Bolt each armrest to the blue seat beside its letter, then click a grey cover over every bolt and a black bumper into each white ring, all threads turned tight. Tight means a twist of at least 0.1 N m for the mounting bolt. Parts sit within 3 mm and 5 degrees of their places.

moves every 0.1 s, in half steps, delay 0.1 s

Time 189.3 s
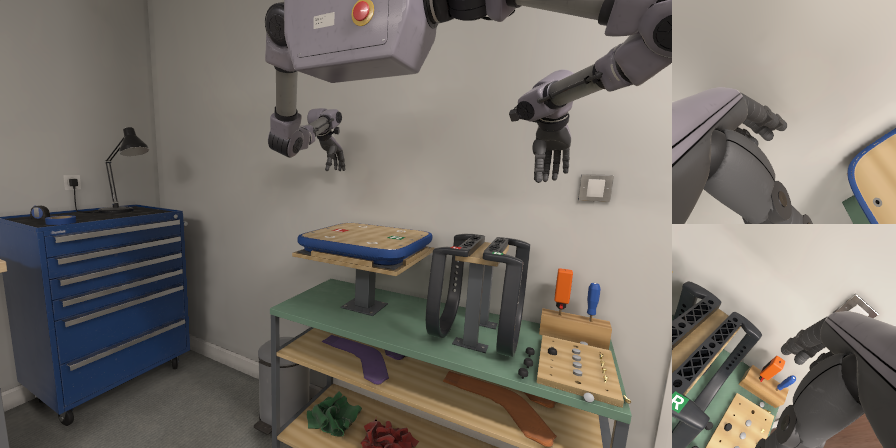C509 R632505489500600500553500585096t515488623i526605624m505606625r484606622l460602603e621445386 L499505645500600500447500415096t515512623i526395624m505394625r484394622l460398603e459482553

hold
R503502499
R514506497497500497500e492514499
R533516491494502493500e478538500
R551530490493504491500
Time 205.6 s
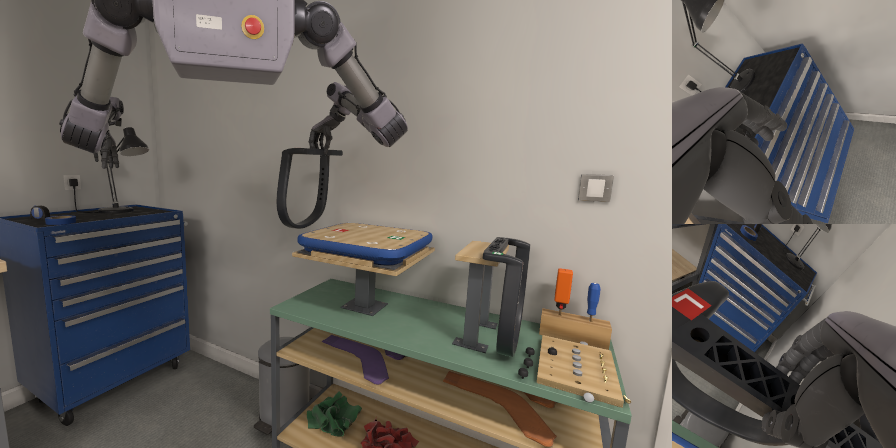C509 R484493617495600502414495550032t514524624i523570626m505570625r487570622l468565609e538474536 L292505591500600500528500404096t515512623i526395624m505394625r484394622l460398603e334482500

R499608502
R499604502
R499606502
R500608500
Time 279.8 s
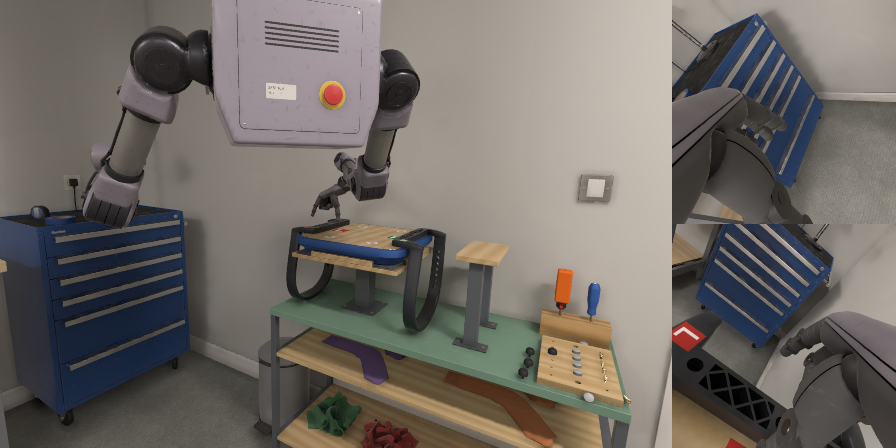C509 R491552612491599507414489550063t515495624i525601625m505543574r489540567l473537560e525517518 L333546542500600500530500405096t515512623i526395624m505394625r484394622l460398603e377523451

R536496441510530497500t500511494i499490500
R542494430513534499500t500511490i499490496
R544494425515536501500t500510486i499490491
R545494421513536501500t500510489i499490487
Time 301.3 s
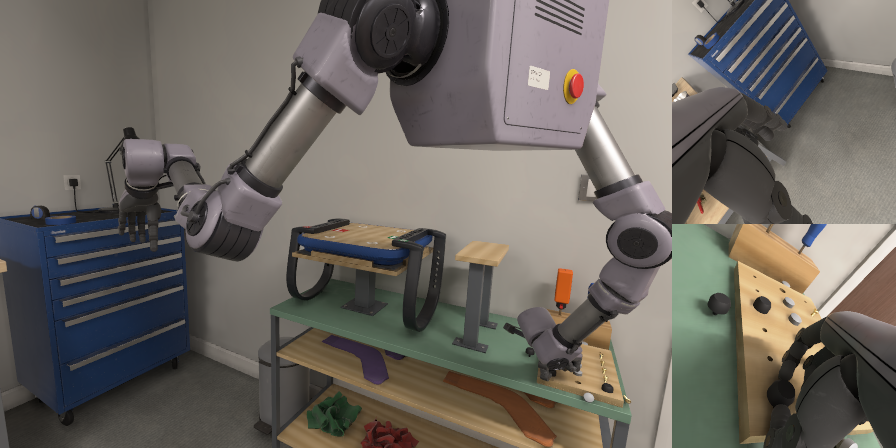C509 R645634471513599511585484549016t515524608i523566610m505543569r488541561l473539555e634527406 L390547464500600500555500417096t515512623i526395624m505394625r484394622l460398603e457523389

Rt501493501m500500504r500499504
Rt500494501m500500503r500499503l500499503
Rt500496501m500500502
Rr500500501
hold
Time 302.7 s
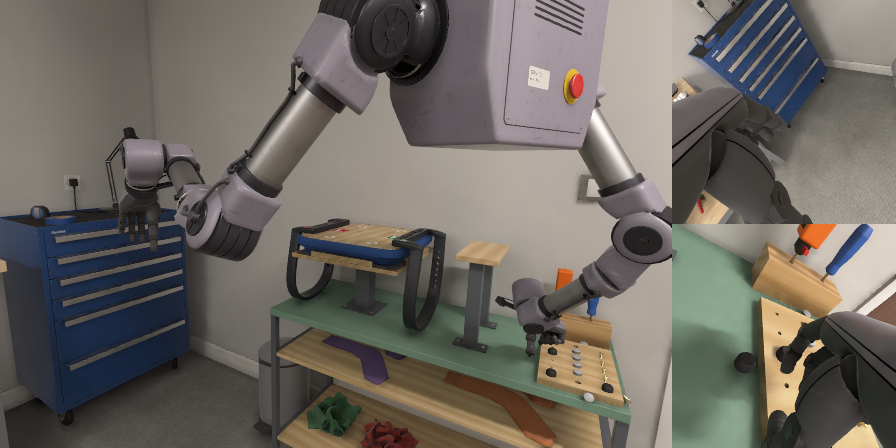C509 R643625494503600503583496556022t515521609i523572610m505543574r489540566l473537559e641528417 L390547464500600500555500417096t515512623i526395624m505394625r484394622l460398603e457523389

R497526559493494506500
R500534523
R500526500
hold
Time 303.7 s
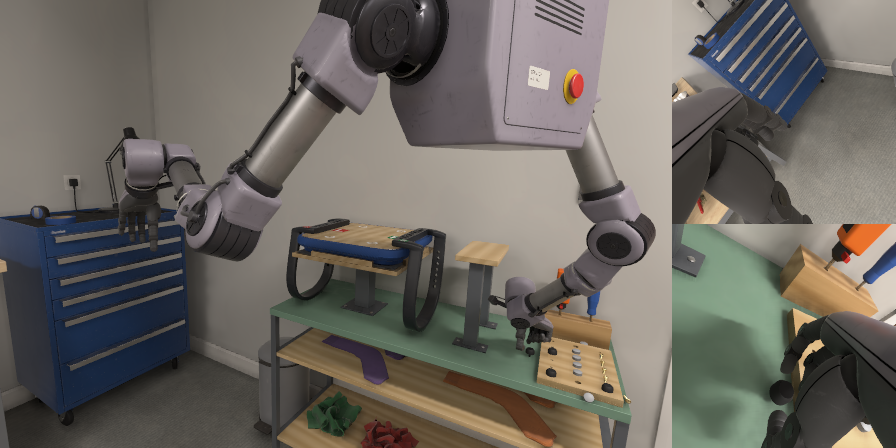C509 R643631502500600501581499558022t515521609i523572610m505543574r489540566l473537559e638531426 L390547464500600500555500417096t515512623i526395624m505394625r484394622l460398603e457523389

R526518504
R525522503
R515524501
R502516501497500501500
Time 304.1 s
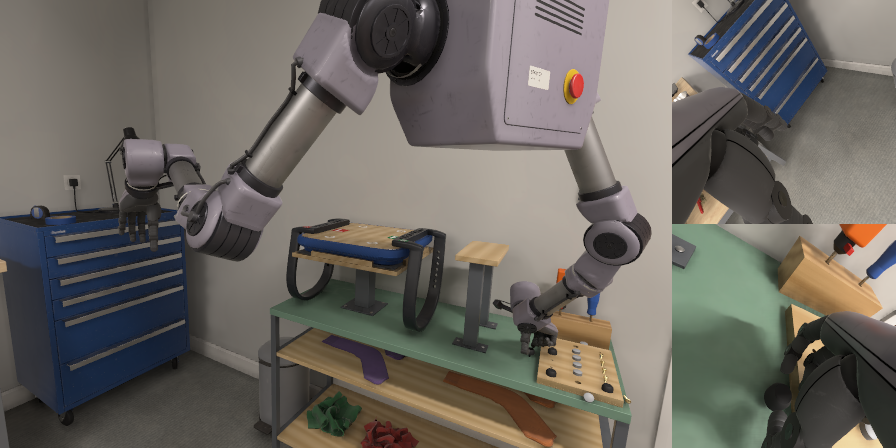C509 R647635502500600501581500558022t515521609i523572610m505543574r489540566l473537559e638532429 L390547464500600500555500417096t515512623i526395624m505394625r484394622l460398603e457523389

hold
R502500501500500500500
Rt500502500i500498500
R501500498t500505500i499495500
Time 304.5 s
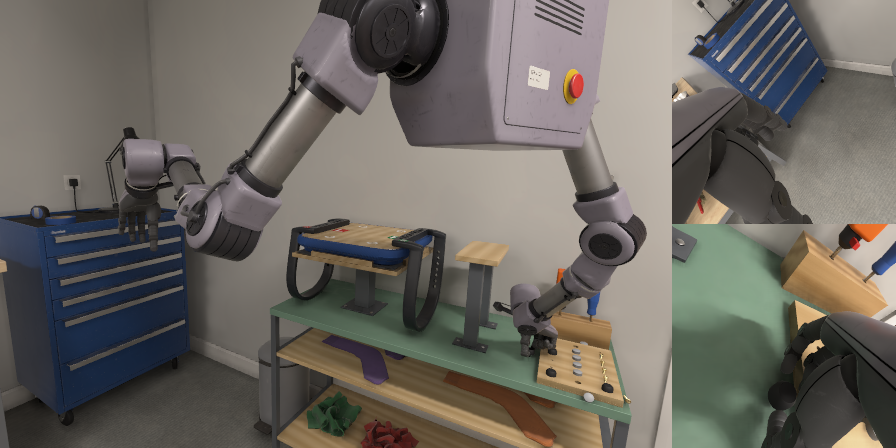C509 R648636502500600500581500558022t515521609i523571610m505543574r489540566l473537559e637532429 L390547464500600500555500417096t515512623i526395624m505394625r484394622l460398603e457523389

hold
Ri499495500
Rt500502500i499495500
Ri499495500
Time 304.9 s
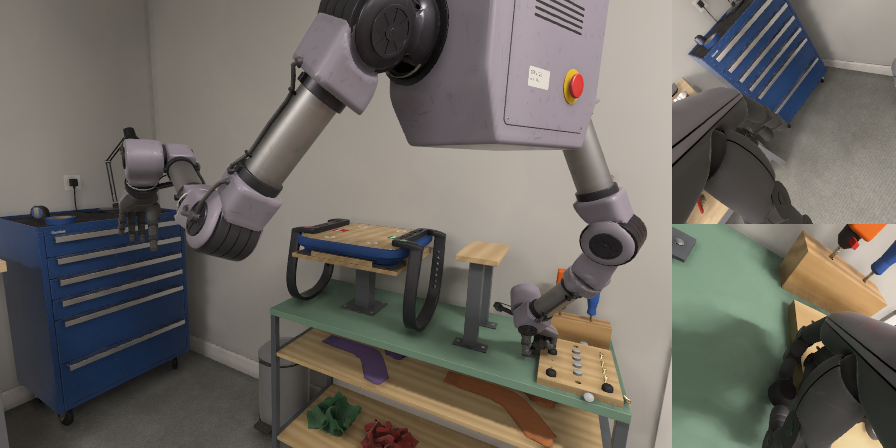C509 R647636502500600500581500558014t515526609i522565610m505543574r489540566l473537559e637532429 L390547464500600500555500417096t515512623i526395624m505394625r484394622l460398603e457523389

Rt500502500i500495500
Rt500503500i500495500
Rt500501499i500498499
Rm500500498r500500498l500500498
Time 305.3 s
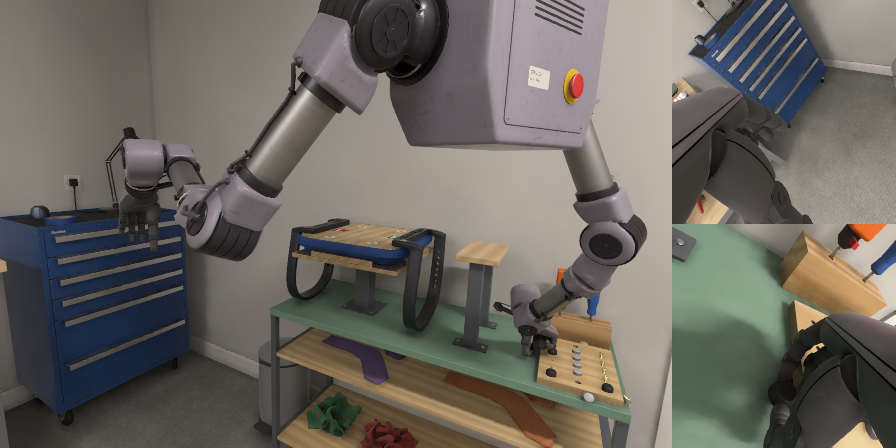C509 R647636502500600500581500558011t515526609i522561610m505543574r489540566l473537559e637532429 L390547464500600500555500417096t515512623i526395624m505394625r484394622l460398603e457523389

Rm500500497r500500497
Rt501504499i500497499m500500497l500500497
Ri500496499m500500497r500500497
hold
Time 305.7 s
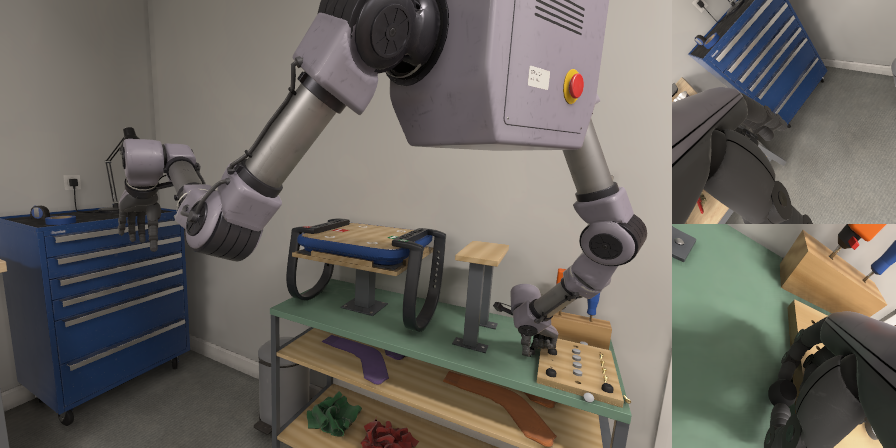C509 R647636502500600500581500558011t515527608i522561610m505543570r489540562l473537556e637532429 L390547464500600500555500417096t515512623i526395624m505394625r484394622l460398603e457523389

Rm500500498r500501498l500501499
R500496500
R500482500
R502466494500504500500
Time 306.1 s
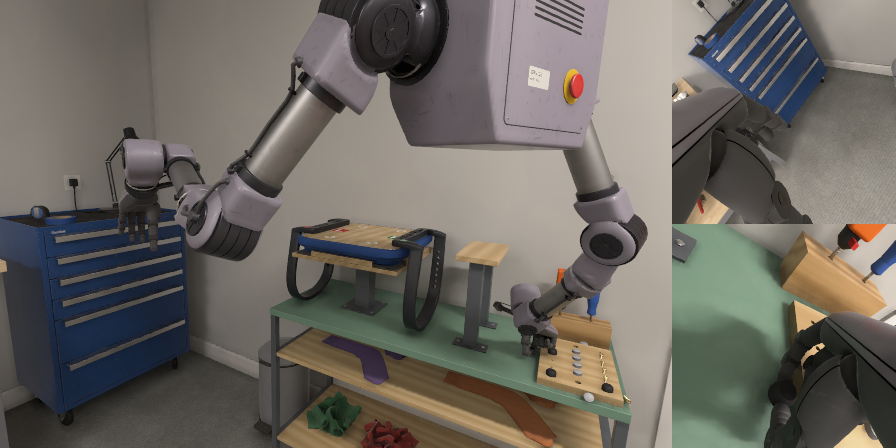C509 R647635502500600500581500558011t515527609i522561610m505543569r488541560l473538555e638532428 L390546464500600500555500417096t515512623i526395624m505394625r484394622l460398603e457523389

R507456471500514500500
R510454442500526500500
R511460421500534500500
R511472416500538500500
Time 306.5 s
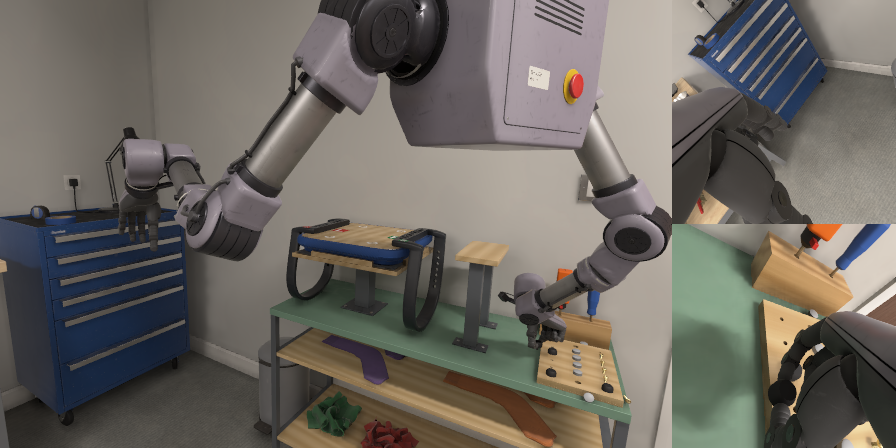C509 R649625492500600500590500544011t515527609i522561610m505543569r488541560l473538555e645526419 L390547464500600500555500417096t515512623i526395624m505394625r484394622l460398603e457523389

R510488418500538500500
R510504424498534499500
R505524453498520499500
R503536482500508500500
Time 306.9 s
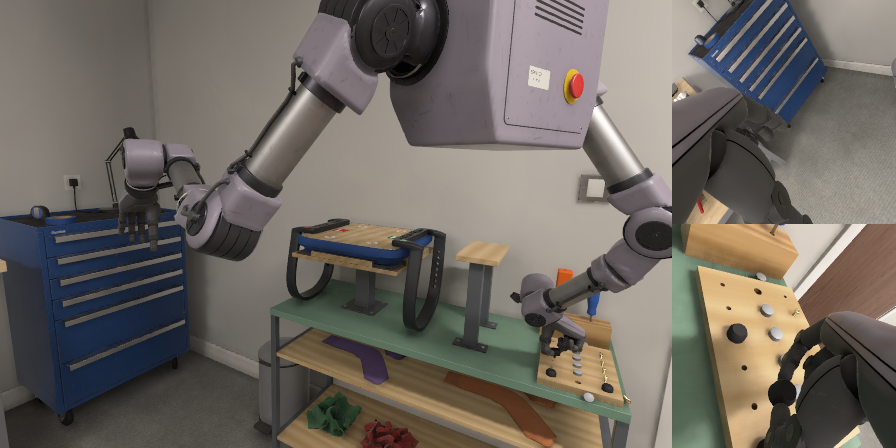C509 R651626477500600500597500523011t515527609i522561610m505543569r488541560l473538555e644524412 L390547464500600500555500417096t515512623i526395624m505394625r484394622l460398603e457523389

R500528500
R500512500
hold
hold
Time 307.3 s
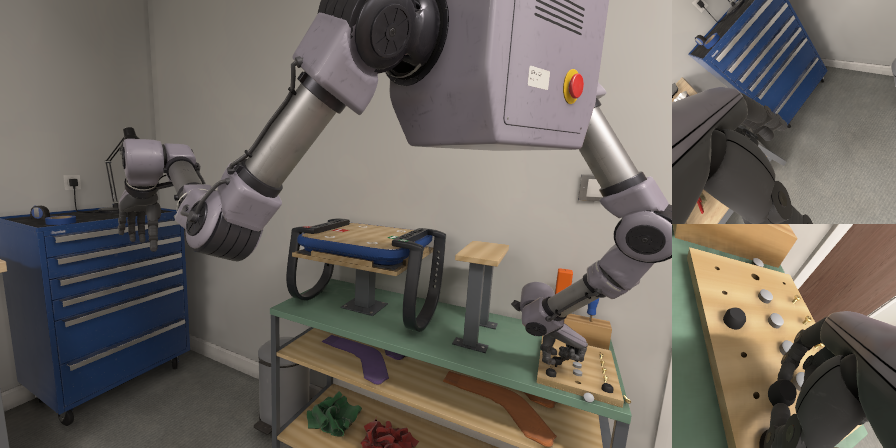C509 R651629477500600500598500522011t515527609i522561610m505543569r488541560l473538555e642526413 L390547464500600500555500417096t515512623i526395624m505394625r484394622l460398603e457523389

hold
R498504512502500494500
R494510521504500489500
R492514521504500491500
R496516509502500494500
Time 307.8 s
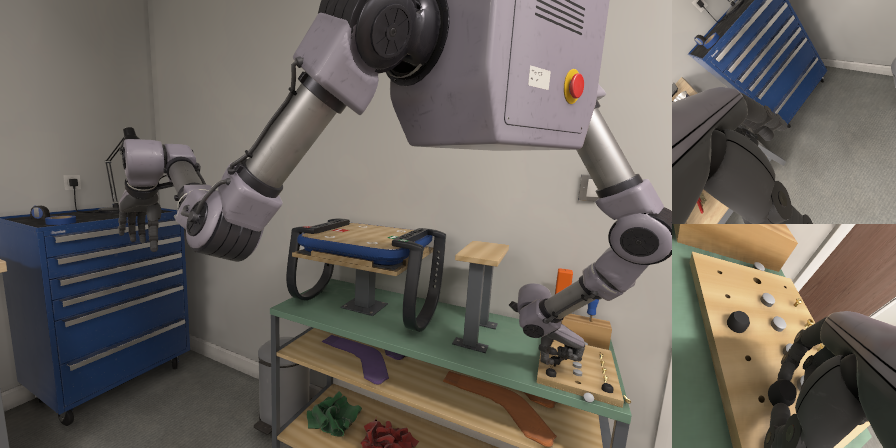C509 R651631480505600502597495522011t515527609i522561610m505543569r488541560l473538555e638529416 L390547464500600500555500417096t515512623i526395624m505394625r484394622l460398603e457523389

R502516501
R500516500t501502500i500497499
R499510502t500501500i500499500
Rt500499500i500501500
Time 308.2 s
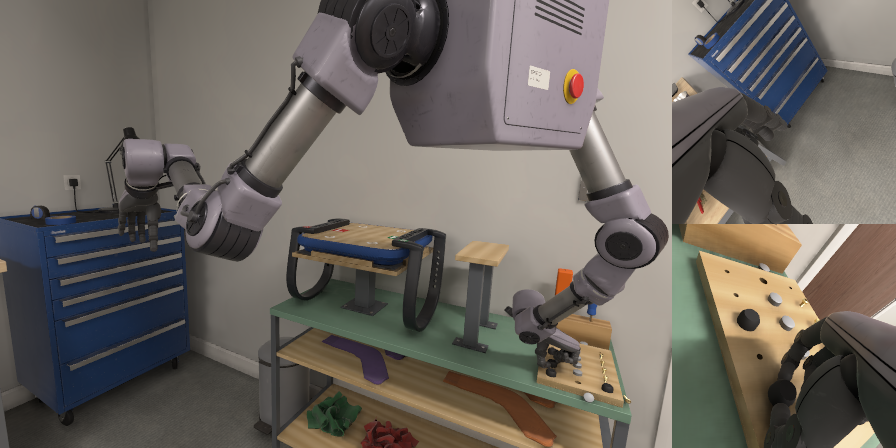C509 R650634480506600502597493522011t515527609i522561610m505543569r488541560l473538555e636531417 L390547464500600500555500417096t515512623i526395624m505394625r484394622l460398603e457523389

hold
Rt500499500i500501500
Rt500498500i500501500
Rt500496500i500503500
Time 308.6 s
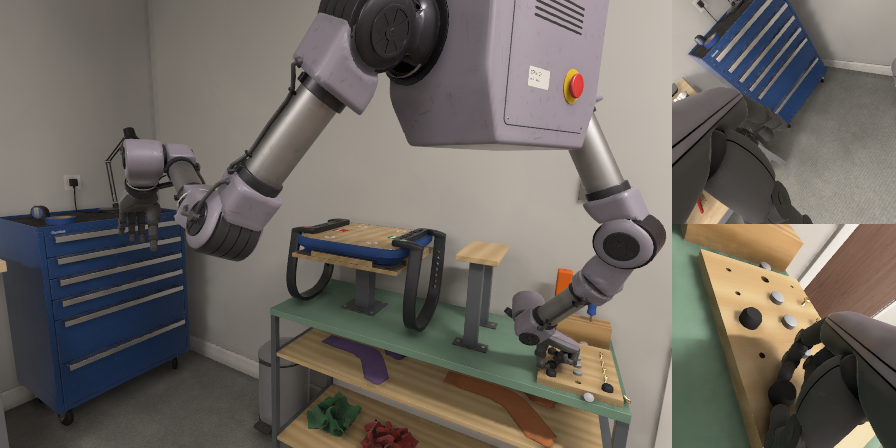C509 R650634480506600503597493522013t515526609i522563610m505543569r488541560l473538555e636531417 L390547464500600500555500417096t515512623i526395624m505394625r484394622l460398603e457523389

Rt501493500i501508499m500500502r500500502l500500501
Rt501495500m500500504r500499503l500499503
Rt500498500m500500504r500499504
Rm500500503r500499503l500500503
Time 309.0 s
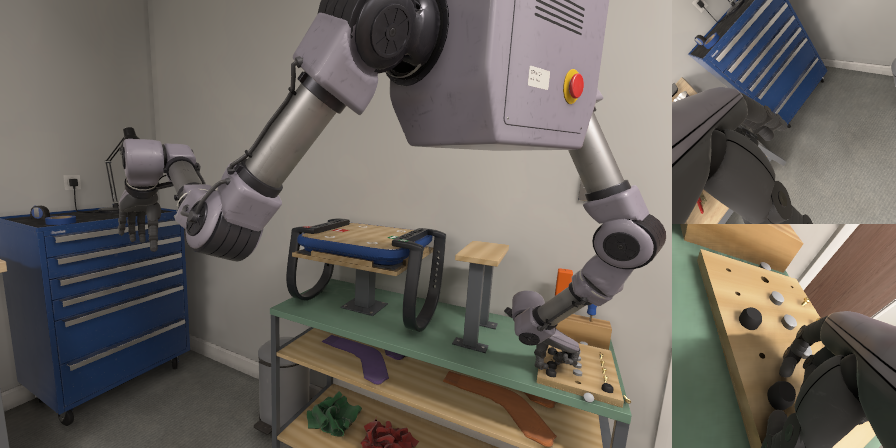C509 R651634481506600503597493522022t516519608i523570610m505543571r489540563l473538557e636531417 L390547464500600500555500417096t515512623i526395624m505394625r484394622l460398603e457523389

Rm500500502r500500502
Rl500500501
Rr500500501
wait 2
R500490500
R500478500t500501500
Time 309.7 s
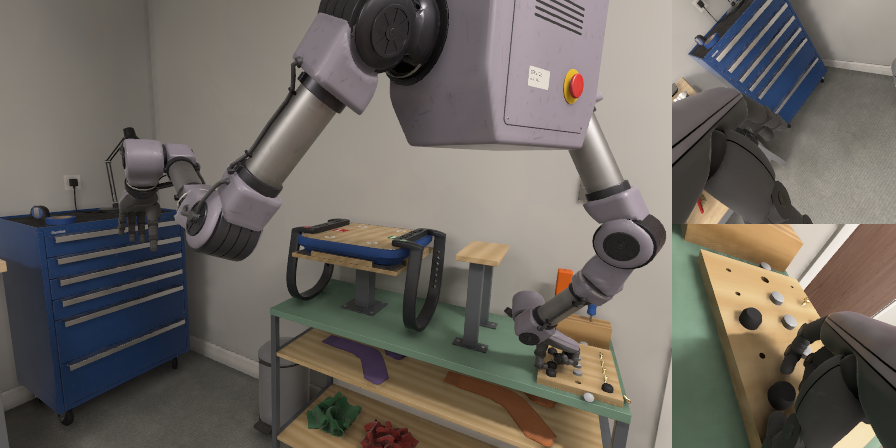C509 R650634480506600503597493522022t515520608i523571610m505543574r489540566l473538559e636530417 L390547464500600500555500417096t515512623i526395624m505394625r484394622l460398603e457523389

R501462498
R501452498t500502500
R500452500t500502500
R500458500
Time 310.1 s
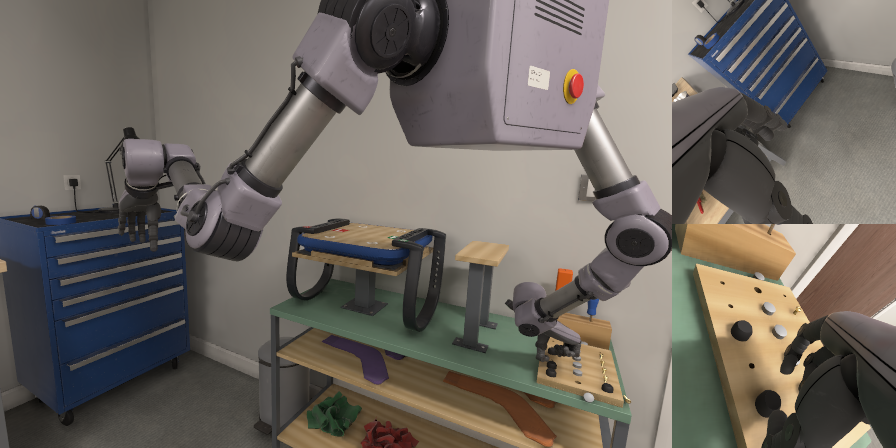C509 R651625480506600503597493522021t515521609i523571610m505543574r489540566l473538559e641526413 L390547464500600500555500417096t515512623i526395624m505394625r484394622l460398603e457523389

R500476500
hold
hold
hold
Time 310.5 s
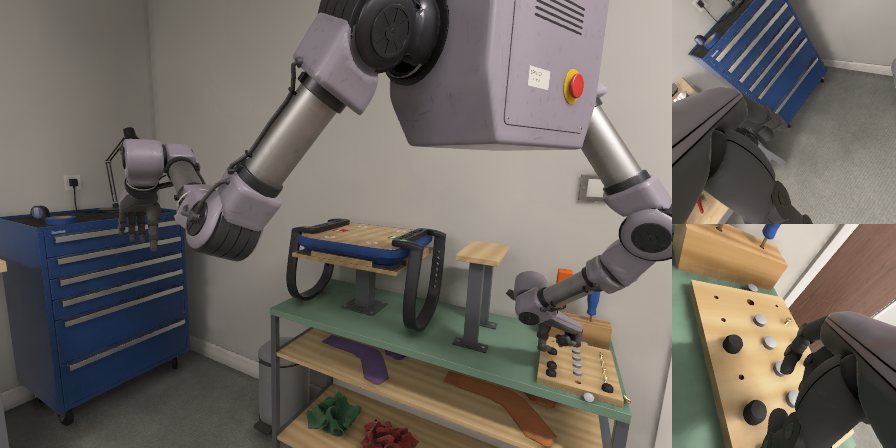C509 R651621480506600503597493522020t515522609i523571610m505543574r489540566l473538559e643525412 L390547464500600500555500417096t515512623i526395624m505394625r484394622l460398603e457523389

Rt500500501i500501502
Rt500495508i501508510
Rt499483515i501521516
Rt500473513i502527512
Rt500472506i502522505
Ri501513499
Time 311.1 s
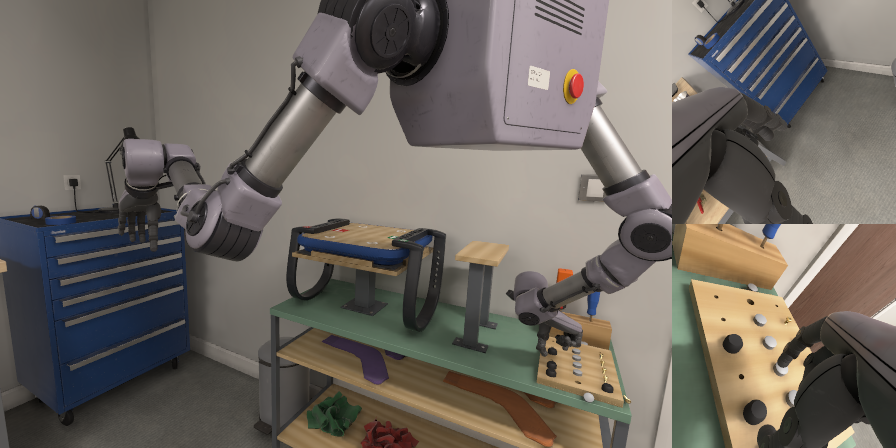C509 R651621480506600503597493522054t515501624i525596626m505543574r489540566l473538559e643525412 L390547464500600500555500417096t515512623i526395624m505394625r484394622l460398603e457523389

hold
hold
Rt500499500
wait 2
B498497496
B492490488
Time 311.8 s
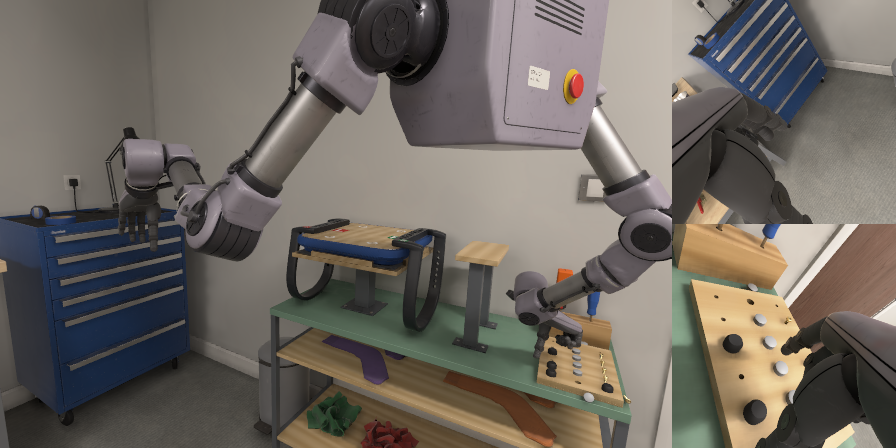C509 R651621480506600503597493522072t515488623i526605624m505543574r489540566l473538559e643525412 L390546464500600500555500417096t515512623i526395624m505394625r484394622l460398603e458523390

B486483480
B486483480
hold
hold
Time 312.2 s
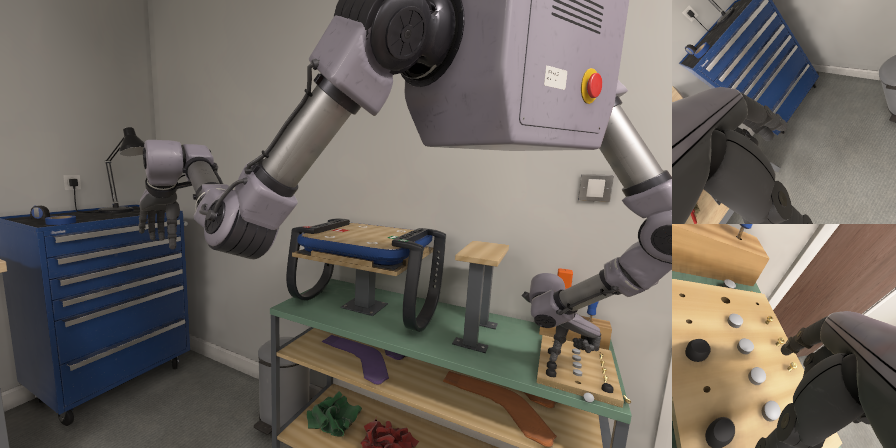C509 R663621475507600502598493517071t515488623i526605624m505543574r489540566l473538559e652525407 L402547472500600500551500414096t515512623i526395624m505394625r484394622l460398603e465523394

R489502502
hold
hold
hold
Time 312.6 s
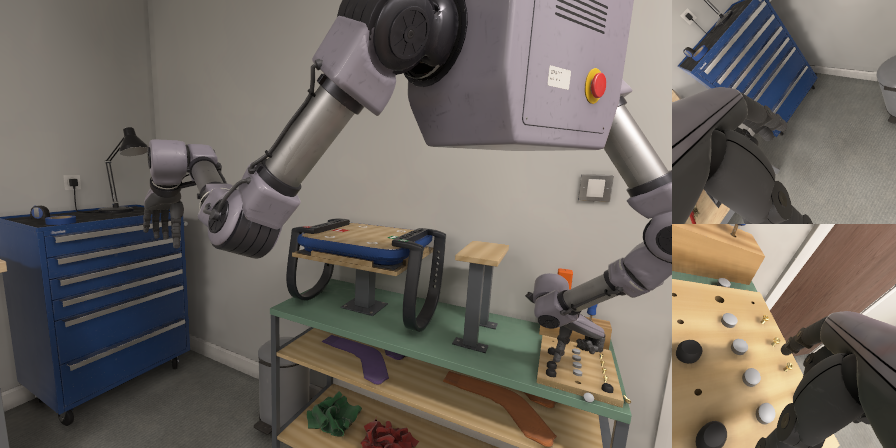C509 R662621475506600502598493517071t515488623i526605624m505543574r489540566l473538559e651525407 L401547472500600500551500414096t515512623i526395624m505394625r484394622l460398603e464523394

hold
hold
hold
R509500499502494501500t500502501i499497501
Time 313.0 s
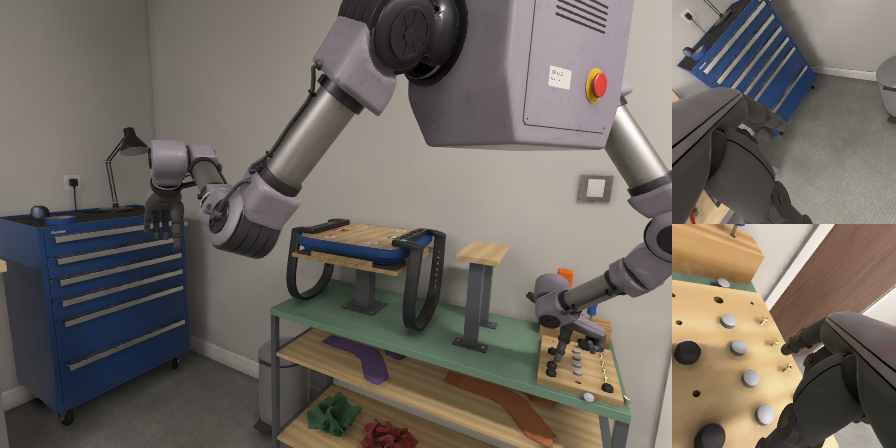C509 R662621475506600502598493517071t515488623i526605624m505543574r489540566l473538559e651525407 L401547472500600500551500414096t515512623i526395624m505394625r484394622l460398603e464523394

R519500496502488501500t500506501i499492501
R534498490502478501500t500509501i499489501
R543498489502470501500t500510500i499489500
R549496485502466501500t500510500i499490500
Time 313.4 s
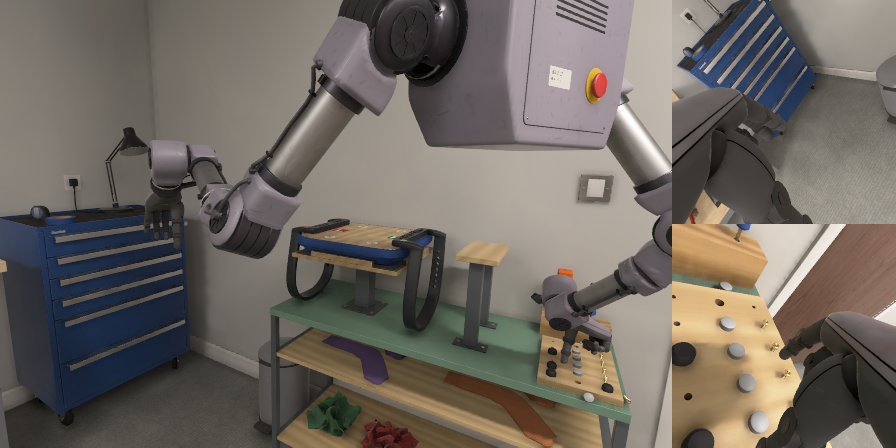C509 R667621474506600504596493528059t515496624i525595626m505543574r489540566l473538559e657520405 L400546472500600500551500414096t515512623i526395624m505394625r484394622l460398603e464523394

R549496485502464501500t500510500i499490500
R551496483501462503500t500511500i499489500
R555496485499462502500t500511500i499489500
R554494487497462503500t500511500i500495500
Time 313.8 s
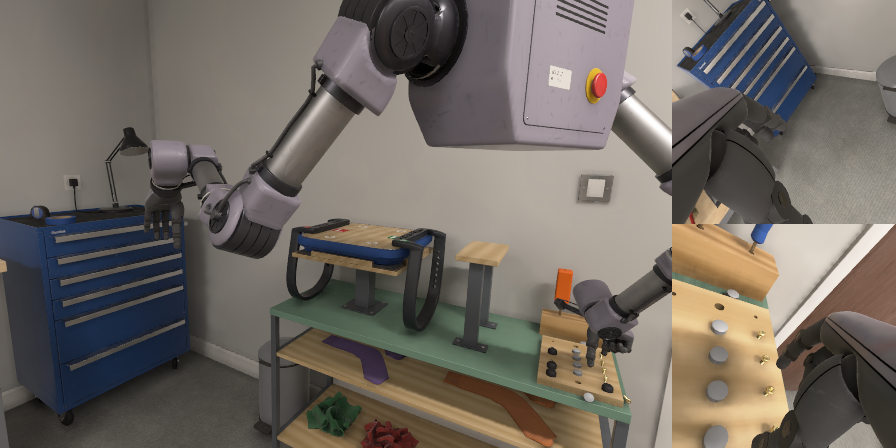C509 R677620471503600506585494553039t515508624i524582626m505543574r489540566l473538559e667511404 L400546472500600500551500414096t515512623i526395624m505394625r484394622l460398603e464523394

R553494490495462502500t500504500i500496500
R548500493495466502500t500502500
R543508493493470502500t500501500i500498500
R526524495495482502500t500499500i500498500
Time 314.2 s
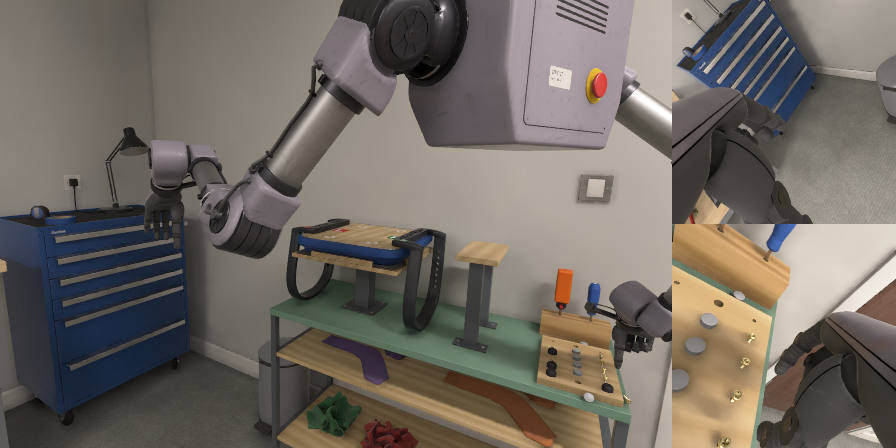C509 R688620469501600503568497573030t515515624i523576626m505543574r489540566l473538559e676504408 L401547472500600500551500414096t515512623i526395624m505394625r484394622l460398603e464523394

R510534497497492501500t500503500i500495500m500500498r500500498l500500498
R498526499t500502500i500499500m500500501r500500501l500500501
R498510499i500501500m500500501r500500501l500500501
Rr500500501l500500501
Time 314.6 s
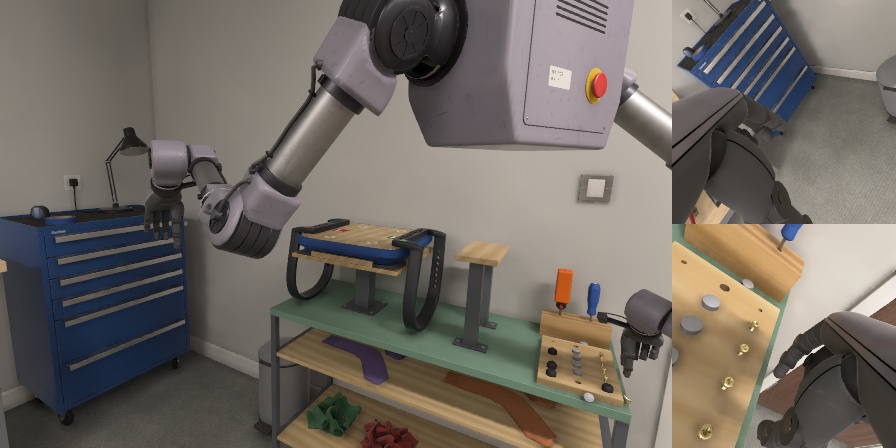C509 R690625468500600501564499577026t515517624i523574626m505543574r489540566l473538559e674507410 L400546472500600500551500414096t515512623i526395624m505394625r484394622l460398603e464523394

hold
hold
R500516500
R501534503500502500500
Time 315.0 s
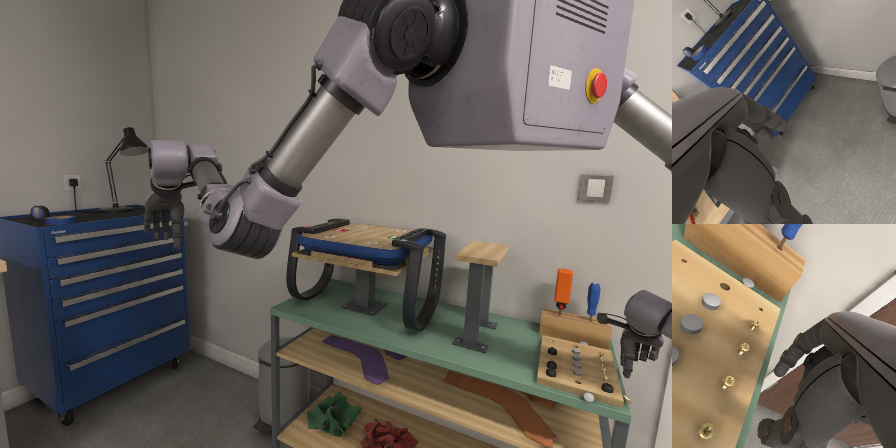C509 R690625468500600501564499577027t515517624i523575626m505543574r489540566l473538560e673508411 L401547472500600500551500414096t515512623i526395624m505394625r484394622l460398603e464523394

R495542507499502502500
R491536507
R485522511
R480508514
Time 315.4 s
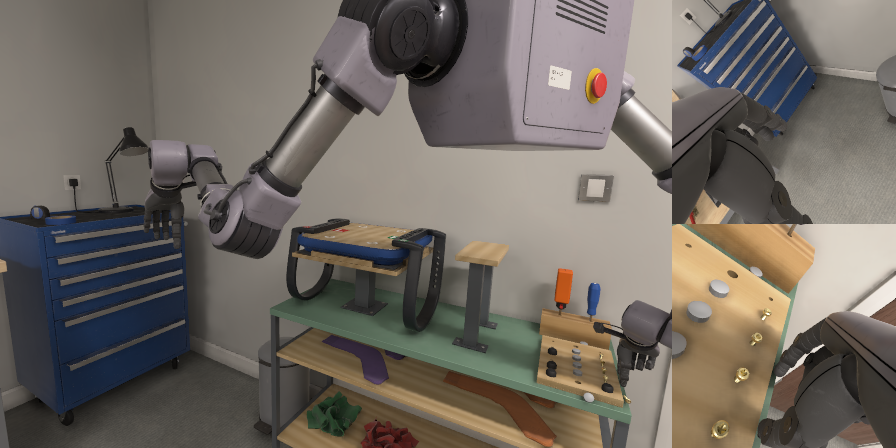C509 R689633469500600500564500577027t515517624i523575626m505543574r489540566l473538560e668515414 L401547472500600500551500414096t515512623i526395624m505394625r484394622l460398603e464523394

R472502517
R466502521
R468502522
R471500521500500500500t502499500
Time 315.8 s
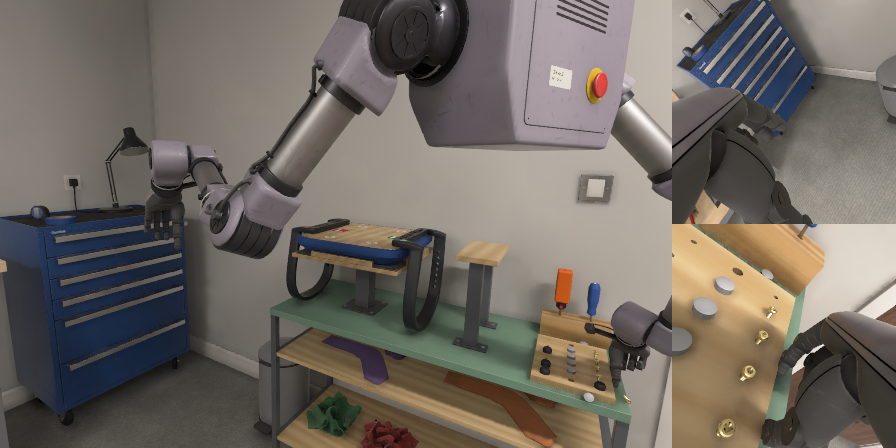C509 R685634472500600500564500576027t514517624i523575626m505543574r489540566l473538560e666517414 L401547472500600500551500414096t515512623i526395624m505394625r484394622l460398603e464523394

R469500518i500501500
R470498516
R483486511
R497472503
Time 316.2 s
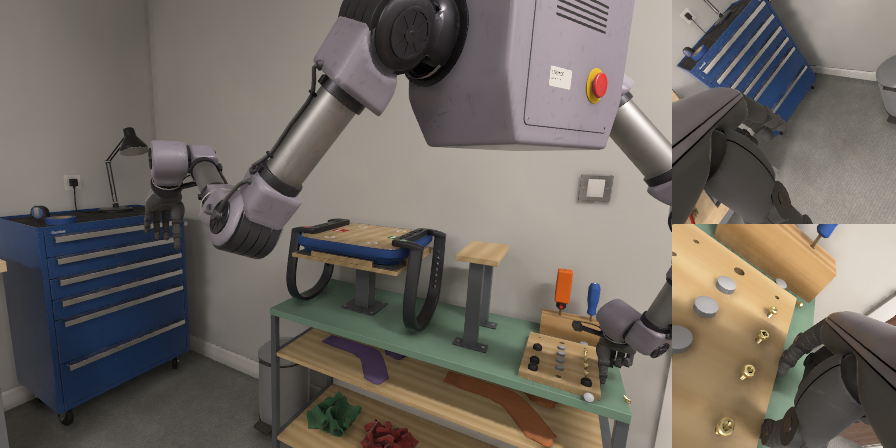C509 R680633475500600500565500576028t515517624i523576626m505543574r489540566l473538560e665517412 L401547472500600500551500414096t515512623i526395624m505394625r484394622l460398603e464523394

R504458500
R504456500
R501474498t499500500
R500490500
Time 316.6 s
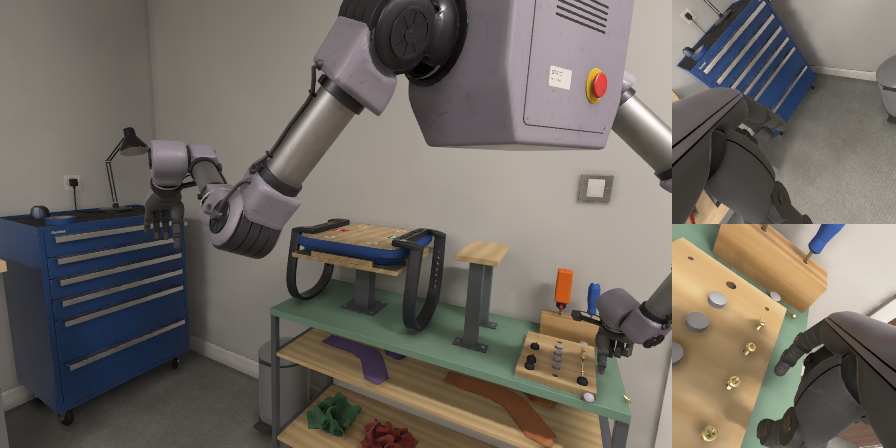C509 R680625475500600500564500576028t516517624i523576626m505543574r489540566l473538560e670511410 L401547472500600500551500414096t515512623i526395624m505394625r484394622l460398603e464523394

hold
R500500500
hold
hold
